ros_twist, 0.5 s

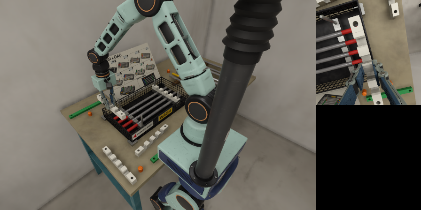R 507 121 155, 1 1 -100, -1 100 1, 23. Base. Camera -178 425 752, 54 -53 -65, -70 -71 -1

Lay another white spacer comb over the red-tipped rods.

twist: {linear: {x: -0.086, y: -0.152, z: 0.010}, angular: {x: 0.00, y: 0.00, z: 0.00}}
gripper: {position: 0.000}
cmd_vel: {linear: {x: 0.000, y: 0.000}, angular: {z: 0.000}}
